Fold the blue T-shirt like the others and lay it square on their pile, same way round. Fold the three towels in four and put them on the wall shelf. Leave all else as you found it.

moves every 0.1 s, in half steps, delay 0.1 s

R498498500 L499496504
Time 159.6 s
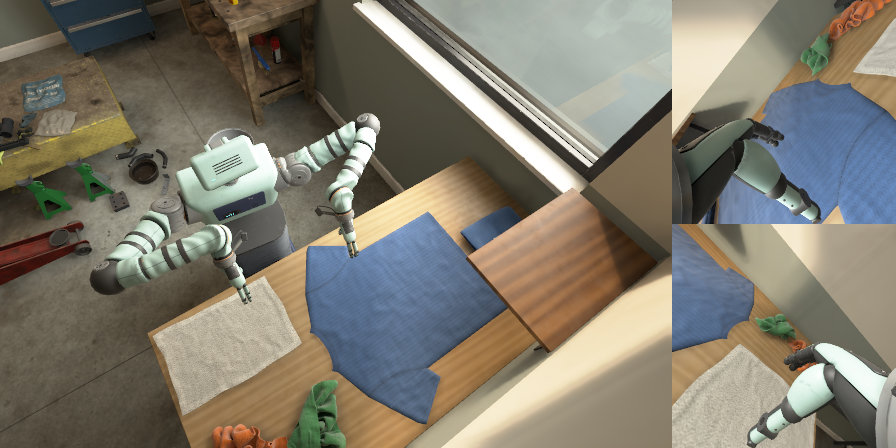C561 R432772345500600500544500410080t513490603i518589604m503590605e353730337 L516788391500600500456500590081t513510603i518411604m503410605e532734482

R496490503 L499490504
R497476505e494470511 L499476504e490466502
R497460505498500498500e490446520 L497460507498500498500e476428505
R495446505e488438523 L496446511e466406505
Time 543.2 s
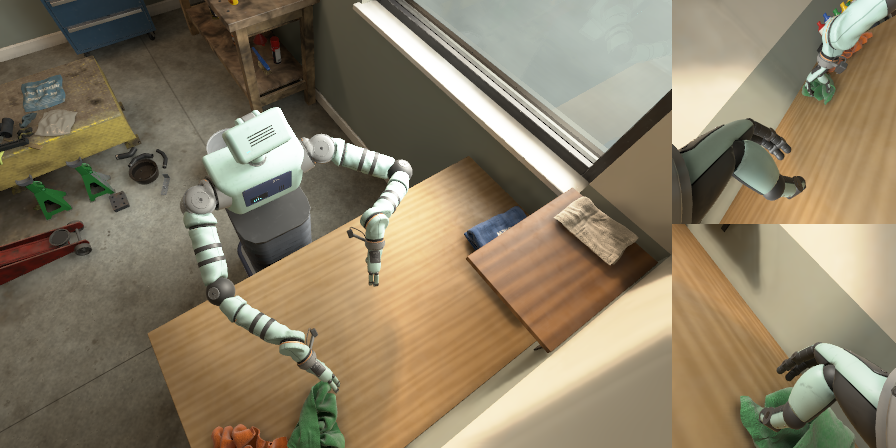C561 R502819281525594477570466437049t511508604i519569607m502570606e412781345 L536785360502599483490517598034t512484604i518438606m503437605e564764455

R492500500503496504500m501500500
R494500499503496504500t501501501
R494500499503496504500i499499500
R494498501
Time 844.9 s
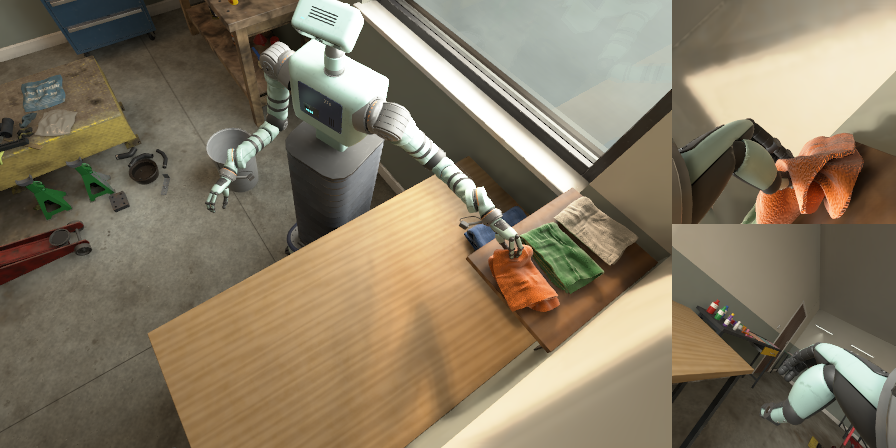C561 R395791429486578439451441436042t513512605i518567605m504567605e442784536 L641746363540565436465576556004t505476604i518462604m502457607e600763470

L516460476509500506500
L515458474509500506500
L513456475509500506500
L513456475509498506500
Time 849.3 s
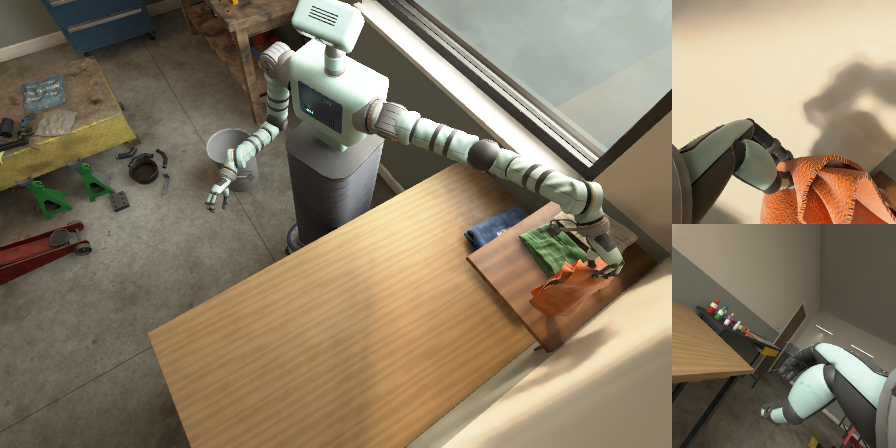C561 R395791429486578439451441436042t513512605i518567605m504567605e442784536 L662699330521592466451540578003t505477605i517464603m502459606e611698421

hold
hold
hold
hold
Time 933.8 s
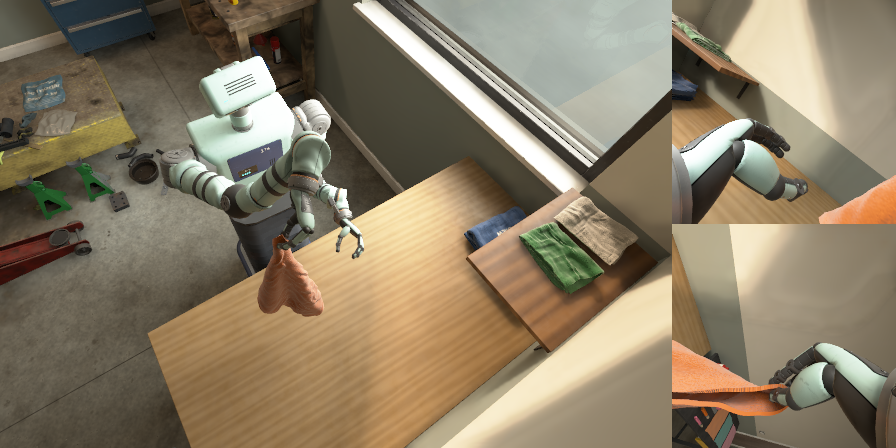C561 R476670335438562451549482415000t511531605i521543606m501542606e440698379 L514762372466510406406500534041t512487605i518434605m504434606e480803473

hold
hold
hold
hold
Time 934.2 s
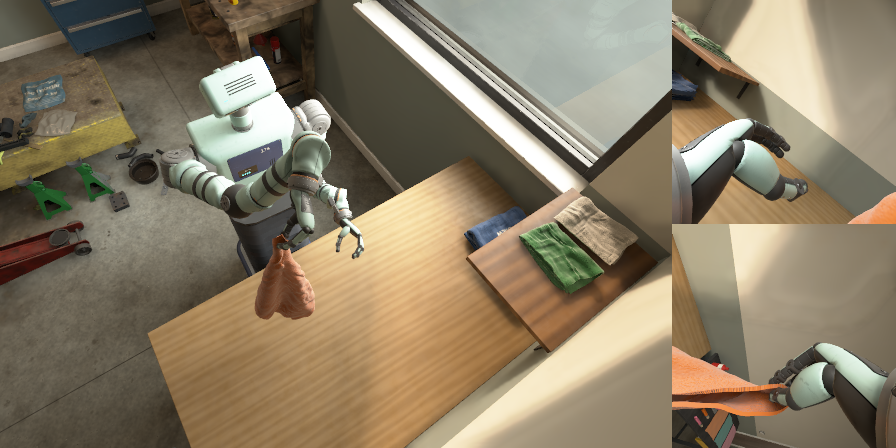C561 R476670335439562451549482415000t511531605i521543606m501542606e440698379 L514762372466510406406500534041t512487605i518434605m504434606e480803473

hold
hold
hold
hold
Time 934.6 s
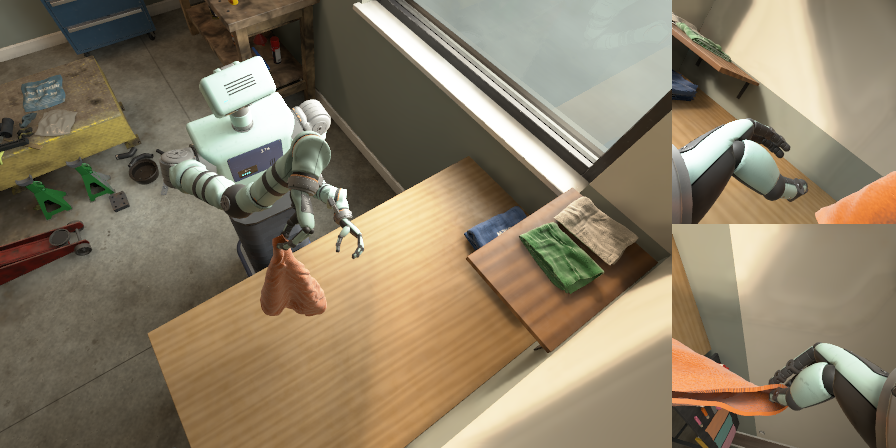C561 R476670335439562451549482415000t511531605i521543606m501542606e440698379 L514762372466510406406500534041t512487605i518434605m504434606e480803473

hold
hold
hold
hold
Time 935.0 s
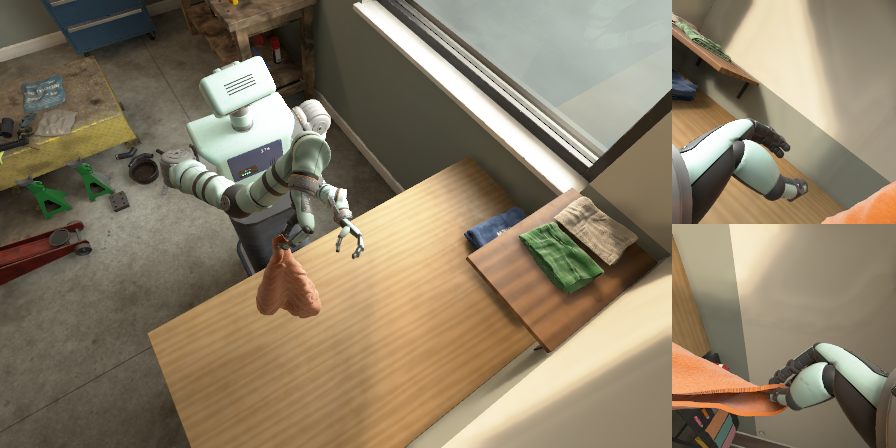C561 R476670335439562451549482415000t511531605i521543606m501542606e440698379 L514762372466510406406500534041t512487605i518434605m504434606e480803473

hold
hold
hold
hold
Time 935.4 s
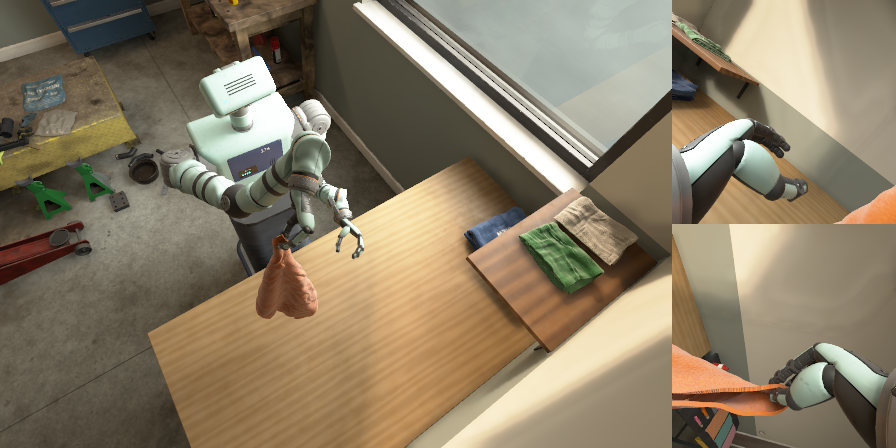C561 R476670335439562451549482415000t511531605i521543606m501542606e440698379 L514762372466510406406500534041t512487605i518434605m504434606e480803473

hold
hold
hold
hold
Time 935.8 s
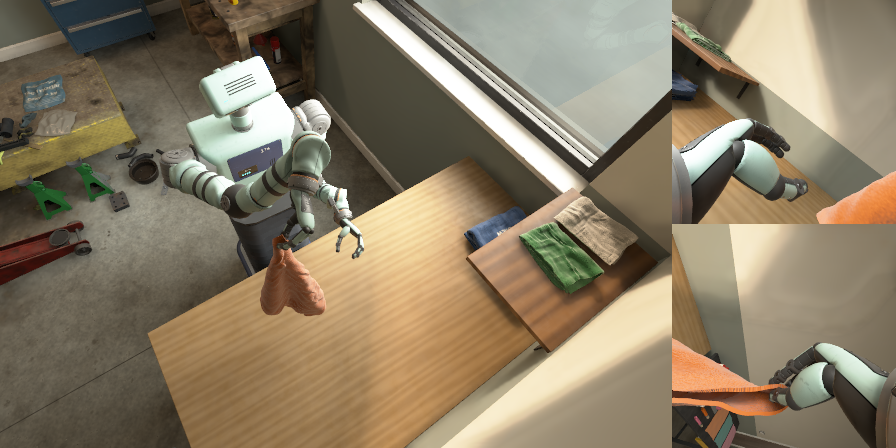C561 R476670335439562451549482415000t511531605i521543606m501542606e440698379 L514762372466510406406500534041t512487605i518434605m504434606e480803473

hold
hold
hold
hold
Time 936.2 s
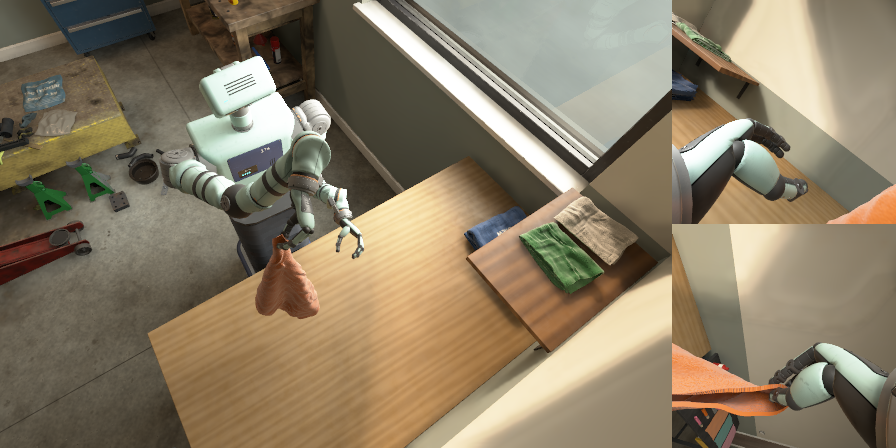C561 R476670335439562451549482415000t511531605i521543606m501542606e440698379 L514762372466510406406500534041t512487605i518434605m504434606e480803473

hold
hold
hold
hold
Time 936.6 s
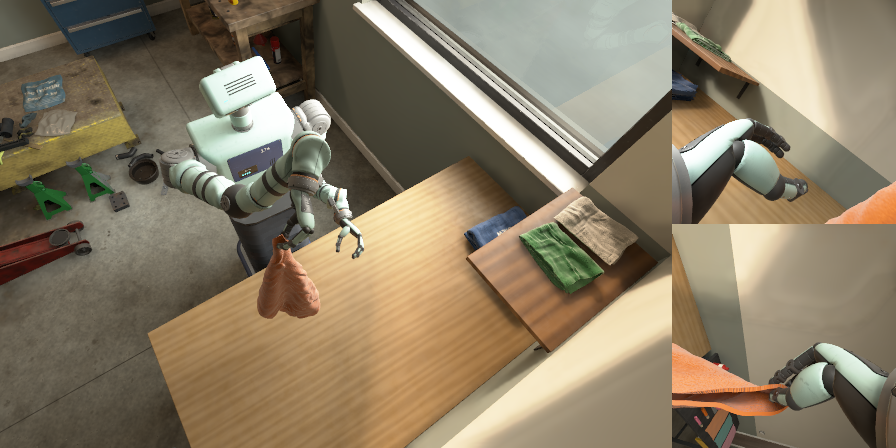C561 R476670335439562451549482415000t511531605i521543606m501542606e440698379 L514762372466510406406500534041t512487605i518434605m504434606e480803473

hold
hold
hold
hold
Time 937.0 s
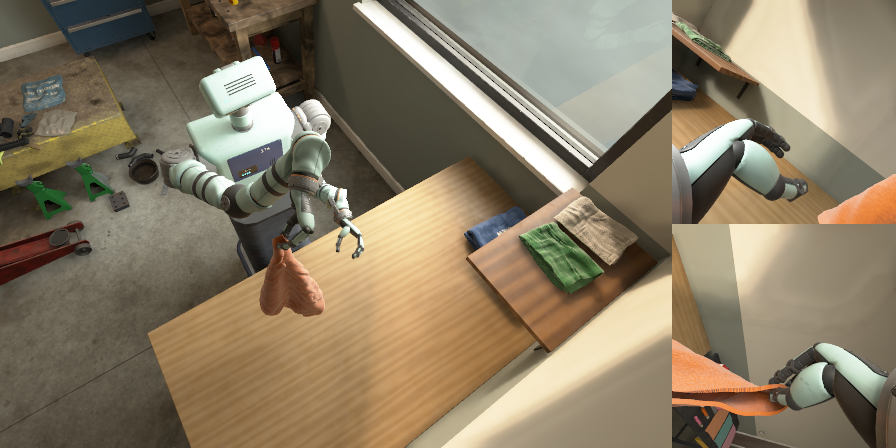C561 R476670335439562451549482415000t511531605i521543606m501542606e440698379 L514762372466510406406500534041t512487605i518434605m504434606e480803473

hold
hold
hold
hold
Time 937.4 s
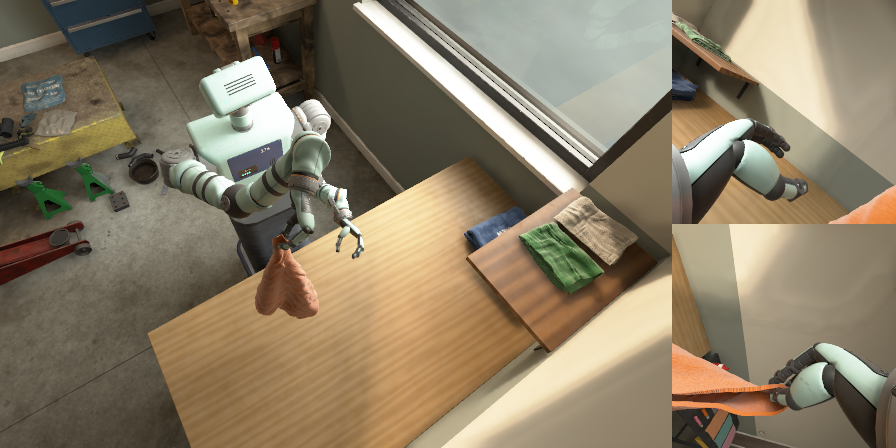C561 R476670335439562451549482415000t511531605i521543606m501542606e440698379 L514762372466510406406500534041t512487605i518434605m504434606e480803473

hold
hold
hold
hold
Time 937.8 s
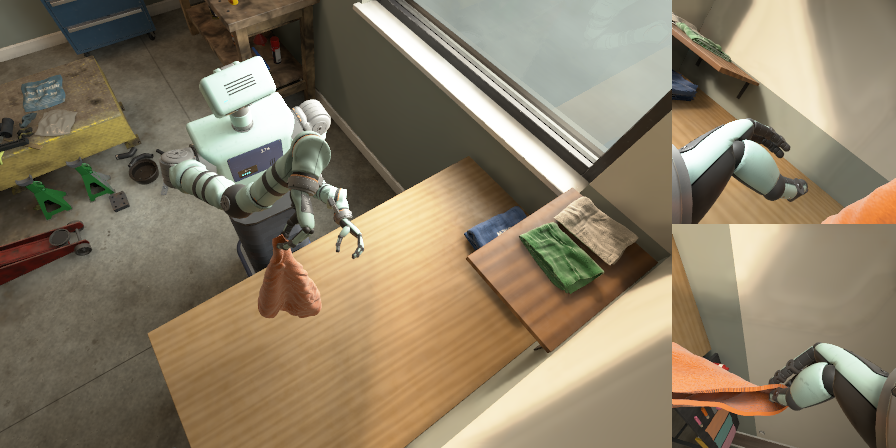C561 R476670335439562451549482415000t511531605i521543606m501542606e440698379 L514762372466510406406500534041t512487605i518434605m504434606e480803473

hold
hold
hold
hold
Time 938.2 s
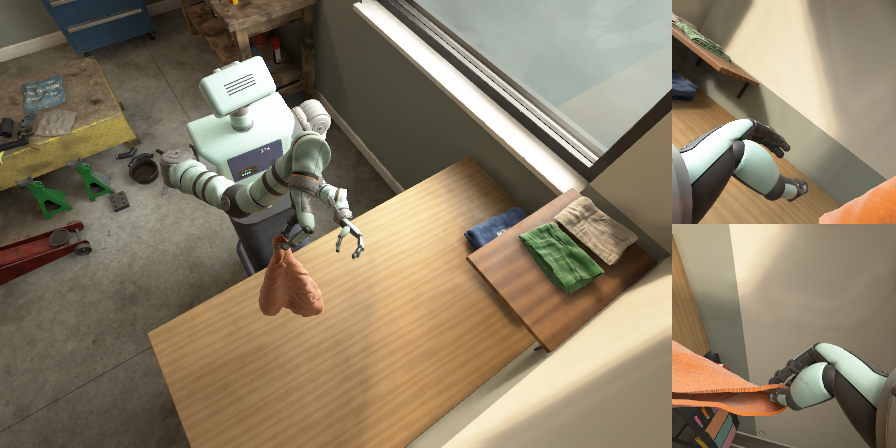C561 R476670335439562451549482415000t511531605i521543606m501542606e440698379 L514762372466510406406500534041t512487605i518434605m504434606e480803473

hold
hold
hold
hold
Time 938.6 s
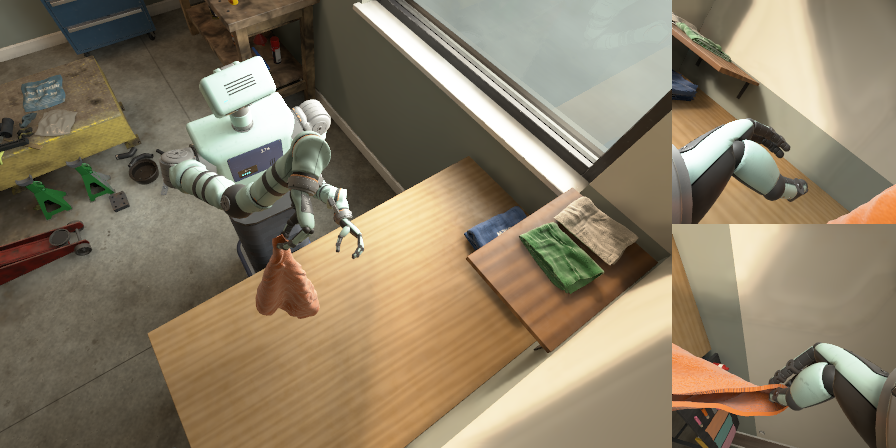C561 R476670335439562451549482415000t511531605i521543606m501542606e440698379 L514762372466510406406500534041t512487605i518434605m504434606e480803473

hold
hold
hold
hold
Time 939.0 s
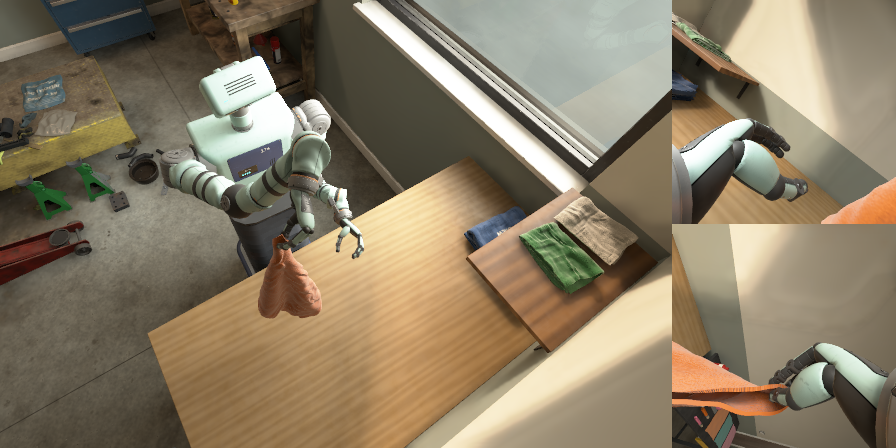C561 R476670335439562451549482415000t511531605i521543606m501542606e440698379 L514762372466510406406500534041t512487605i518434605m504434606e480803473

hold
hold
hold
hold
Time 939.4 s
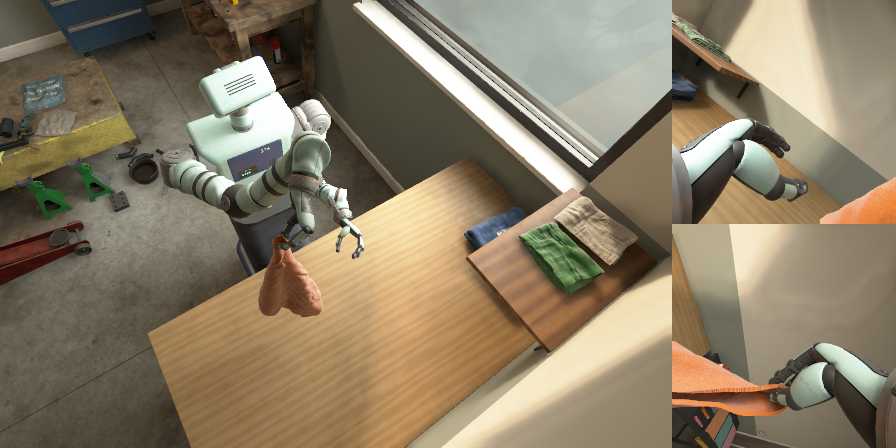C561 R476670335439562451549482415000t511531605i521543606m501542606e440698379 L514762372466510406406500534041t512487605i518434605m504434606e480803473

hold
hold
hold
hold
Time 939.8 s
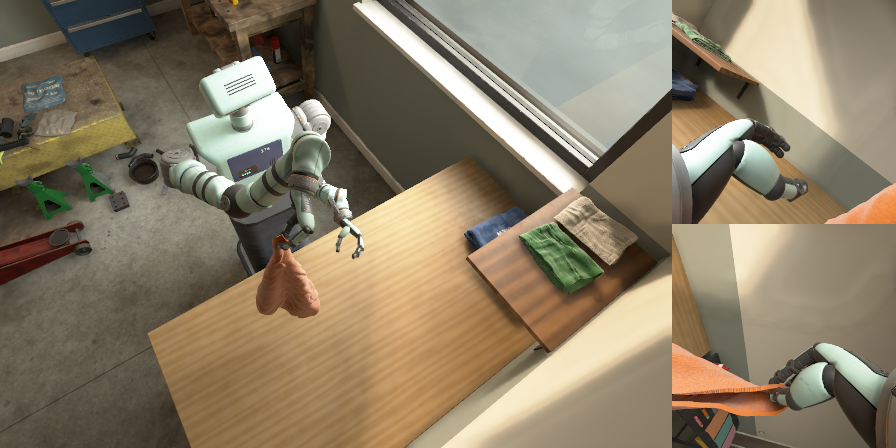C561 R476670335439562451549482415000t511531605i521543606m501542606e440698379 L514762372466510406406500534041t512487605i518434605m504434606e480803473

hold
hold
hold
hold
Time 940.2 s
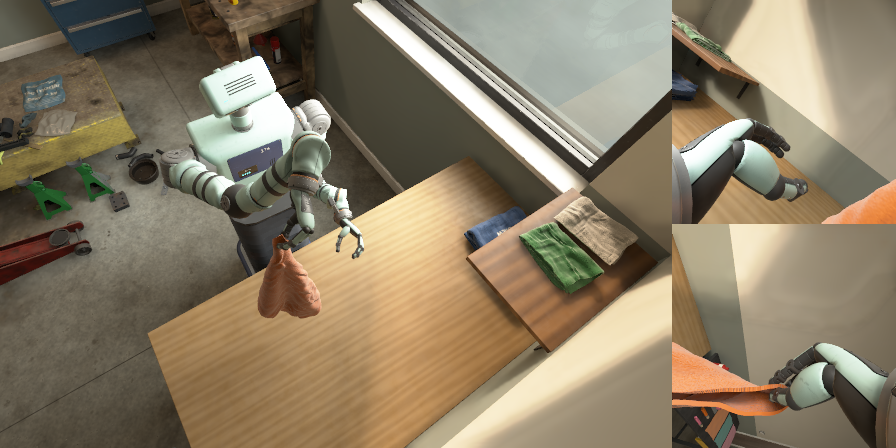C561 R476670335439562451549482415000t511531605i521543606m501542606e440698379 L514762372466510406406500534041t512487605i518434605m504434606e480803473

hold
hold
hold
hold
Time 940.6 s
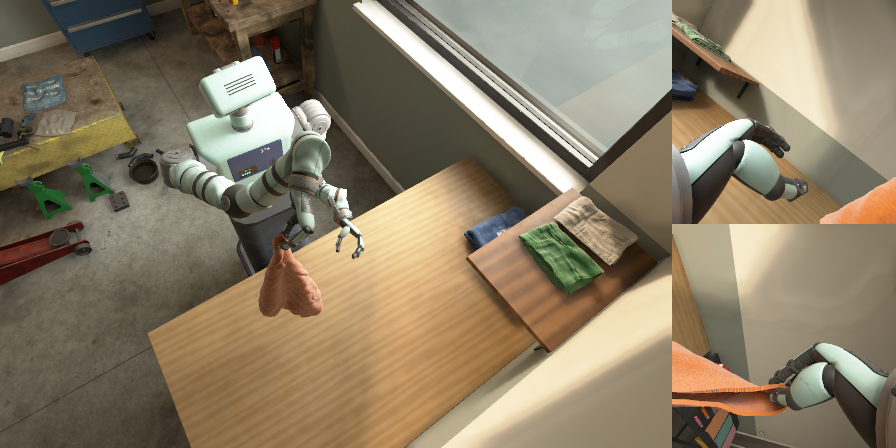C561 R476670335439562451549482415000t511531605i521543606m501542606e440698379 L514762372466510406406500534041t512487605i518434605m504434606e480803473

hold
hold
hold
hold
